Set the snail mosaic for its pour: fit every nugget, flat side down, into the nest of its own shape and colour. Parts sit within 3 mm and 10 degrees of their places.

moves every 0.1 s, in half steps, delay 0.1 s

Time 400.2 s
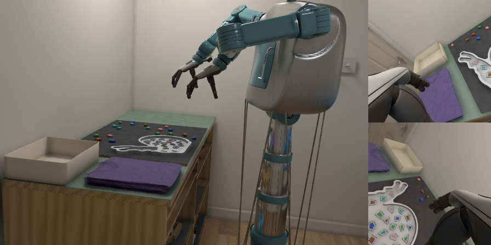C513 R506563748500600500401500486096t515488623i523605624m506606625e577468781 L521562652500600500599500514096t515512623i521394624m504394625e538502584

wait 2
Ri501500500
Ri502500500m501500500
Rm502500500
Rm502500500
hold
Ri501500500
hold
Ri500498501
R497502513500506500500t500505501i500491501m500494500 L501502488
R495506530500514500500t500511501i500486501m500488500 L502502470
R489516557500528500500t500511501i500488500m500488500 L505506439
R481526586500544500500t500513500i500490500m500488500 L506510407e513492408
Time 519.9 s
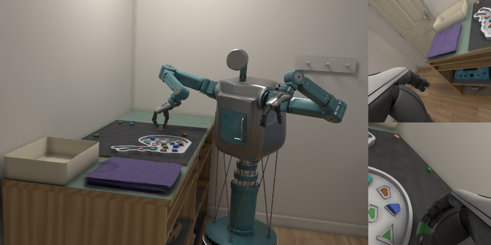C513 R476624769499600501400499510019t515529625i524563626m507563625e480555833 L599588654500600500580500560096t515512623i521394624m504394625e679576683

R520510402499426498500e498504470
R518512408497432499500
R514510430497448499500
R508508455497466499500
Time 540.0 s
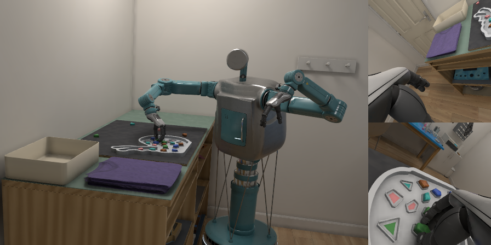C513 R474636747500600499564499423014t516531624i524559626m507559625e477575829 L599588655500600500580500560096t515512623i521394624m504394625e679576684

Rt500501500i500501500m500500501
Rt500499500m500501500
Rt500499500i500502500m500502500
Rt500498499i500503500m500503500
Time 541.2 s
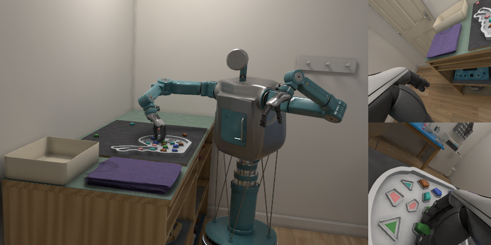C513 R474636747500600499564499423022t516528624i524564626m506565625e477575830 L599588655500600500580500560096t515512623i521394624m504394625e679576684

R500482504m500493499
R501494506i500493500m500492499
Rt500505500i500493500m500493499
Rt500504500i500493500m500494500
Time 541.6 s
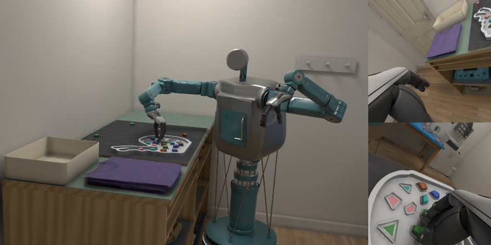C513 R474633748500600501564501423012t515533624i524558626m506561626e477574830 L599588654500600500580500560096t515512623i521394624m504394625e679576683

Rt500505500i500494499m500494500
R500502500t500505500m500494500
Rt500505500m500495500
R500502500t500505500
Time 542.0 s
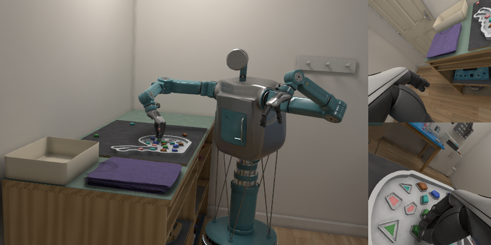C513 R474633748500600501564501423000t515538625i524551625m507554626e477574830 L599588654500600500580500560096t515512623i521394624m504394625e679576683

R500502500t500503499i499498500m500498499
R500504500t500505498i499497499m500497498
R500504500i499497499e500498500
R500506500e500498500
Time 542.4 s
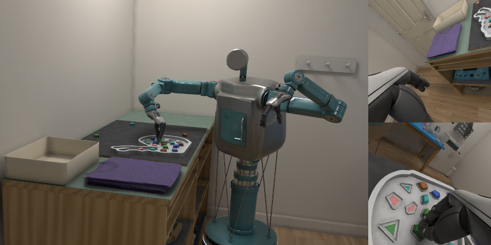C513 R474633748500600501564501423000t515541624i524550626m507551625e477574830 L599588654500600500580500560096t515512623i521394624m504394625e679576683

R500506500e500500500
R500508500e500504500
R500510500e500504500
Re500504500
R498510501
hold
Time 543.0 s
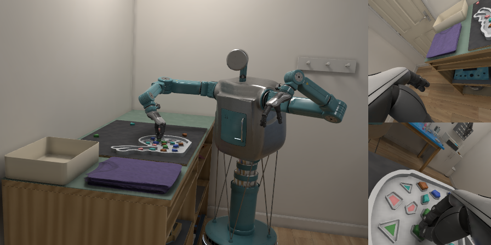C513 R474634747500600500564500423000t515541624i524549625m507550625e477574830 L599588655500600500580500560096t515512623i521394624m504394625e679577683

R498510501500500500500
hold
R498502501
R498484501
R499470512500496500500t500502499i500501500m500501500
R499466532500492500500t500493500i501508501m500509501e502482526
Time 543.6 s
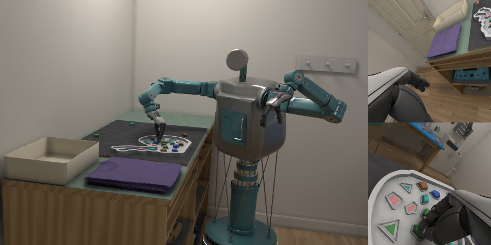C513 R474633747500600500564500423000t515541624i524550625m507550625e477573830 L599588654500600500580500560096t515512623i521394624m504394625e679577683

R498470566500482500500t500484501i502517501m500519502e503482546
R496472601500472500500t500481500i500519500m500519500
R496478623502466499500t500486500m500514500
R496486632502464499500i499508499
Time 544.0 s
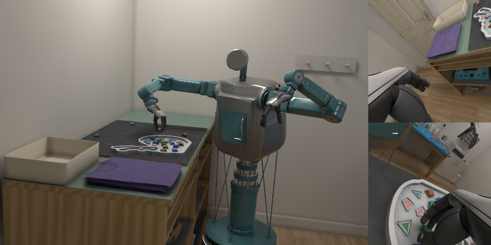C513 R473626761500600500573500432021t515528625i525564626m507566626e478570841 L599588654500600500580500560096t515512623i521394624m504394625e679576683

R495496635502464499500e521502581
R495502635502462499500i500502500e526502577
R496508632502462499500e527510569
R495512631502464499500e532510567
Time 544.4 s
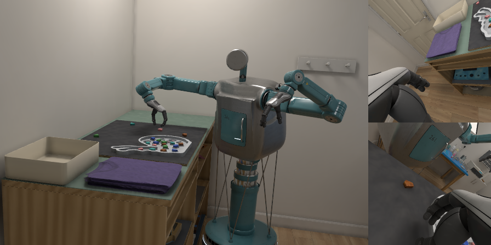C513 R471624790499600500589500454035t515521624i524571625m507572626e482571859 L599588654500600500580500560096t515512623i521394624m504394625e679577683

R496514610502470499500 Le500498500
R497512578502478499500
R498512544504488498500
R499504516502494499500
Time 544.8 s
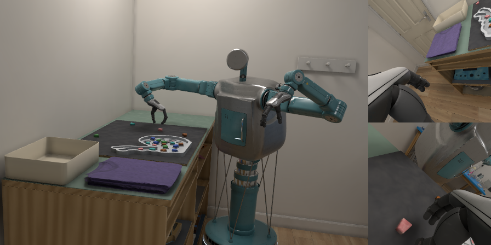C513 R470627813500600499597500475036t515521624i524572625m507572626e487574871 L599588655500600500580500560096t515512623i521394624m504394625e679577683

hold
hold
hold
R509516509
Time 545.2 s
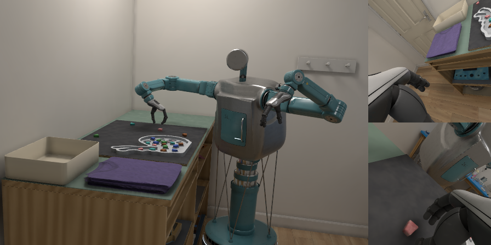C513 R470627815500600500597500477036t515521624i524572625m507572626e488574872 L599588654500600500580500560096t515512623i521394624m504394625e679577683

R517534516
R514544515
R509544509t500503500i500498500m500496500
R504534503t500505500i500496500m500494500
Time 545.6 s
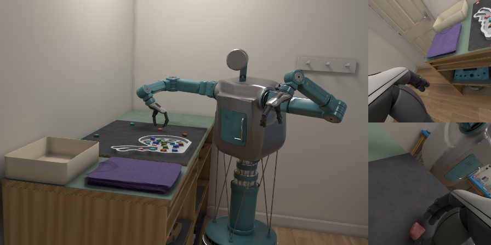C513 R473633817500600500597500477036t515521624i524572625m507572626e489576874 L599588655500600500580500560096t515512623i521394624m504394625e679577683

R500520500t500505500i500496500
Rt500504500i500496500m500495499
Rt500504500i500496500
Rt500501500i500498500m499499500
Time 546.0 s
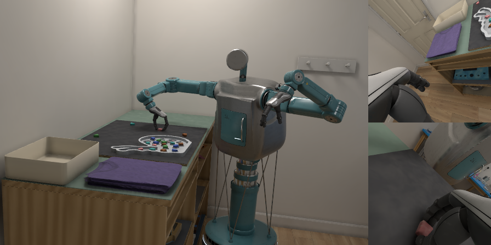C513 R473638818500600500597500477026t515526624i524568625m507566626e489577874 L599588654500600500580500560096t515512623i521394624m504394625e679577683

Rt500503499m499498499
R500498500t500504499
R500482500t500505499i499499500m500496499
R502466499500502500500
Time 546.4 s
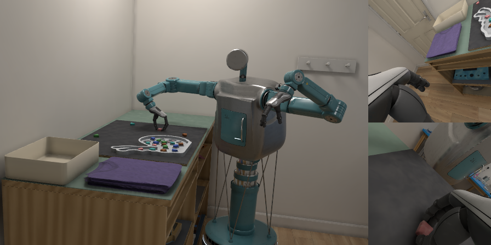C513 R473638818500600500597500477024t515527624i524566625m506565625e489577874 L599588654500600500580500560096t515512623i521394624m504394625e679577683

R505456488500512500500i499498499
R508454476500526500500
R512456458500548500500e509486513
R517460442500566500500e514488518
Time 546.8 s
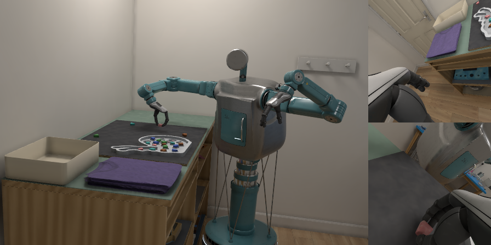C513 R474630815500600500595500468023t515527624i523566625m506565625e490575875 L599588654500600500580500560096t515512623i521394624m504394625e679577683

R520474434500574500500e514494518
R522488433499576498500
R521494431497576499500
R521496431498578501500
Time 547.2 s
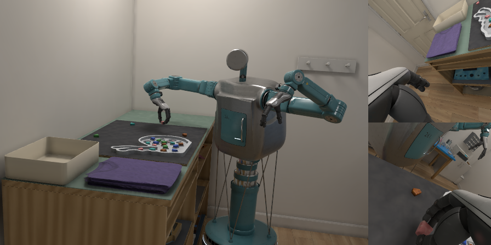C513 R478624802500600501566501425023t515527624i523566625m506565625e493574879 L599588654500600500580500560096t515512623i521394624m504394625e679577683

R521498431498578501500
R521498431498576501500
R520500434498572501500
R519504436498568501500
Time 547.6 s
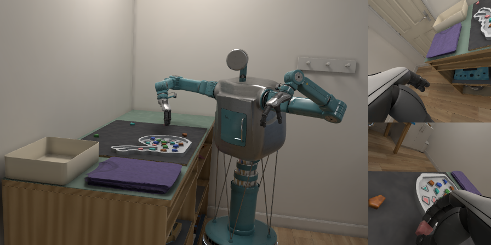C513 R483623787500600501514501401023t515527624i523566625m506565625e493574879 L599588654500600500580500560096t515512623i521394624m504394625e679577683

R518506439498568501500
R518506439498568501500
R519506436498570501500
R520508434498572501500
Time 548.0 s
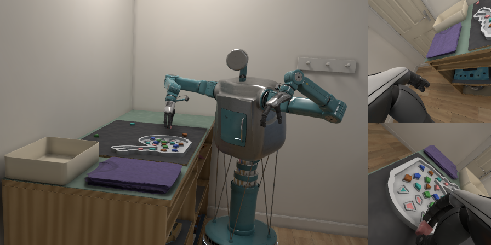C513 R487624774501600501464501407023t515527624i523566625m506565625e486571869 L599588655500600500580500560096t515512623i521394624m504394625e679577683

R517508442496562502500
R513506460496544502500t499504499i501499500
R507504478498526501500
R503502492500512500500
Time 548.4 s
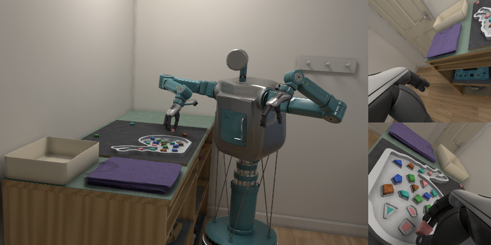C513 R491626762500600500428500431023t515527624i523566625m506565625e479570847 L599588654500600500580500560096t515512623i521394624m504394625e679577683

hold
hold
R505522488501494502500
R509542478503490501500
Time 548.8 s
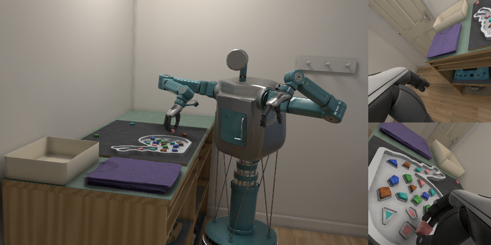C513 R491626761500600500424500435024t515527624i524566625m506565625e478570844 L599588654500600500580500560096t515512623i521394624m504394625e679577683

R507542478500490500500
R503534489
R503524496500498500500
R500514500
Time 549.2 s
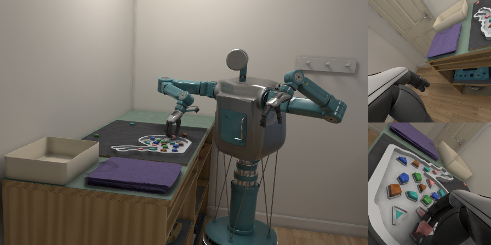C513 R493634758500600500428500430024t515527624i524566625m506565625e477575840 L599588654500600500580500560096t515512623i521394624m504394625e679577683

R500512500
R500510500
R501508502
hold
